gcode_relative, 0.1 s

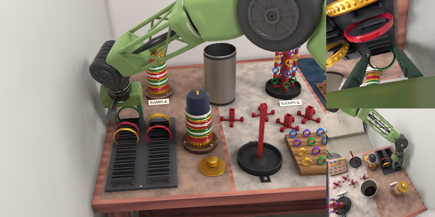R 1146 13 892, 22 -27 -94, 78 63 0, 69. Base. Camera 464 584 1515, 56 -60 -57, -77 -63 -10

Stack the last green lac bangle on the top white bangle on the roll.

G91 G1 X0.1 Y0.1 Z1.0 A0.0 B0.0 C0.0 S65.5
